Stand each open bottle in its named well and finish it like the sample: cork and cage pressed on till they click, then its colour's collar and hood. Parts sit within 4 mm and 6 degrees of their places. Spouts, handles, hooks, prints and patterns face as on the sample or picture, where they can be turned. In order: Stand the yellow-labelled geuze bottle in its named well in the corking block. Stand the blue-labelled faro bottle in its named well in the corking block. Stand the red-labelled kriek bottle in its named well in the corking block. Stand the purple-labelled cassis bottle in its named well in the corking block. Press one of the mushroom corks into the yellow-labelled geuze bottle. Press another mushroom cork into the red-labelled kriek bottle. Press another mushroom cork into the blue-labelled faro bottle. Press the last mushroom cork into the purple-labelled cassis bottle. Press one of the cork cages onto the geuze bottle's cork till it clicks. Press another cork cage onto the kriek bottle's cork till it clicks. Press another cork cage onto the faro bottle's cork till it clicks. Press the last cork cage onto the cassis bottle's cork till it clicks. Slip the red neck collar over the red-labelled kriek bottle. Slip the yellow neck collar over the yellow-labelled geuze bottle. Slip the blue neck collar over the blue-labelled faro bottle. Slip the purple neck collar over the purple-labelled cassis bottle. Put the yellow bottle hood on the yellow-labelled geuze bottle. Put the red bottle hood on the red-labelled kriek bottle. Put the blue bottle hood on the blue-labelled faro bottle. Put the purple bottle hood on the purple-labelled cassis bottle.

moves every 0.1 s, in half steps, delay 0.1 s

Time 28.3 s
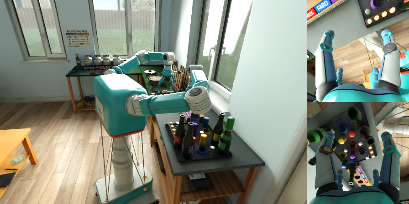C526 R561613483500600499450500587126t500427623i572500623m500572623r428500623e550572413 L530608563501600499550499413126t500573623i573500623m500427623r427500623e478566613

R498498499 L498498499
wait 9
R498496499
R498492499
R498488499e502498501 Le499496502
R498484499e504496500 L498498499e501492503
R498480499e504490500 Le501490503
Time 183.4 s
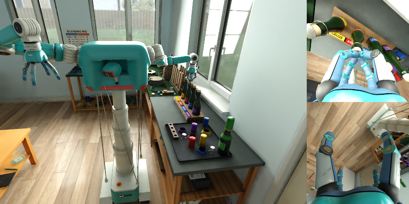C526 R372559439500600501599500514126t500427623i572500623m500572623r428500623e313526473 L594622633502600501599498488003t500509620i507500619m500493619r492500619e522577622

Lt500497499i494500498m500506498r505500498
L494528503i495500498m500505498r504500498
L494512503t500505502i504500501m500496501r496500501
L495500501t500516503i517500503m500484503r484500503
L497496501t500519504i522500504m500478504r478500504
L496492500t500520503i521500503m500478503r479500503e501502498
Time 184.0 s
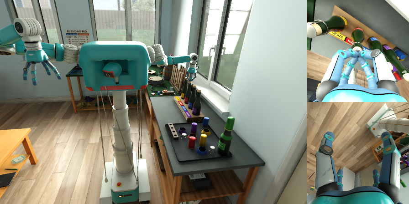C526 R373558440499600500599501514126t500427623i572500623m500572623r428500623e313526473 L593622633500600500599500489016t500515621i514500621m500486621r485500621e521576623

L496484495t500517502m500487502r488500502e500500500
L494478483499502502500i505500500m500495500r496500500e495498501
L484480463499504502500t500501500i501500500e483504502
L471486442500504500500t500496500e470514499
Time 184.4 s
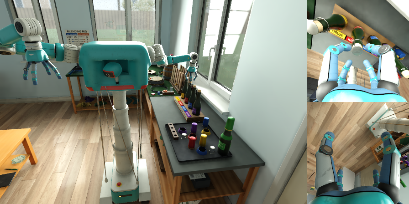C526 R373558440499600501599501514126t500427623i572500623m500572623r428500623e313526473 L592619630500600500599500488051t500534623i530500623m500470623r470500623e520576623

L461492420e464522495
L459500407500504500500e467528490
L460510404e474534485
L464520401499504502500e480538482
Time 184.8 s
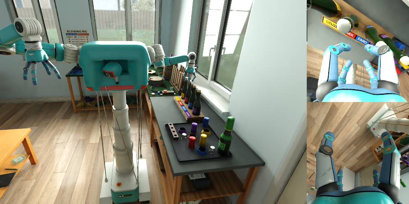C526 R373558440499600500599501514126t500427623i572500623m500572623r428500623e313526473 L583618613500600500599500485047t500530623i530500623m500470623r470500623e513582621

L468528403e489540480
L470534403500504500500e493542475
L474538405500504500500e498546471
L476542406498504499500
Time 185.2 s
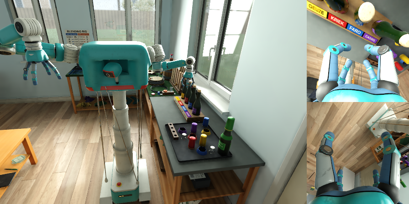C526 R373558440499600501599501514126t500427623i572500623m500572623r428500623e313526473 L576625591500600501598500482047t500530623i530500623m500470623r470500623e511592615

L477546406497504501500e506536473
L480546406499504502500e515524481
L482544407500504500500e526518483
L483544405500504500500e533516482
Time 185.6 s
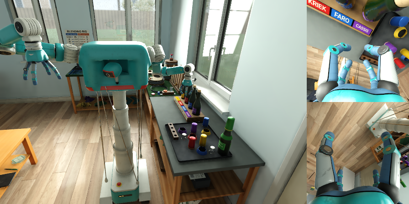C526 R373558440499600500599500514126t500427623i572500623m500572623r428500623e313526473 L571635570500600500598500479047t500530623i530500623m500470623r470500623e514598610

L485542406500504500500e547512483
L487542405500504500500e554514478
L488542404e568508474
L491542403498504499500e581500470
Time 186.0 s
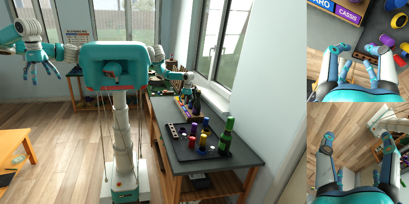C526 R373558440499600501599500514126t500427623i572500623m500572623r428500623e313526473 L568645549500600500597500476047t500530623i530500623m500470623r470500623e527600605

L493540404e581506459
L491540403500504500500e577512445
L491542403500504500500e560524431
L489544406500504500500
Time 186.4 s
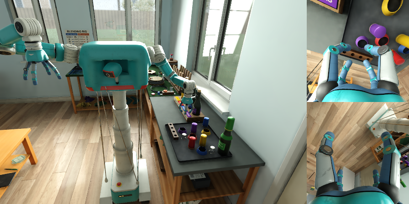C526 R373558440499600500599500514126t500427623i572500623m500572623r428500623e313526473 L566654527500600501596500473047t500530623i530500623m500470623r470500623e543603594

L486548407499504502500
L485552413497504501500e526528425
L484558427498504499500e523520435
L487558446
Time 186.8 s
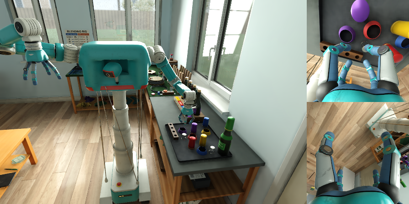C526 R373558440499600501599500514126t500427623i572500623m500572623r428500623e313526473 L563666507500600500596500471047t500530623i530500623m500470623r470500623e549610577

L493550473500502500500
L497536494
L499518502
hold
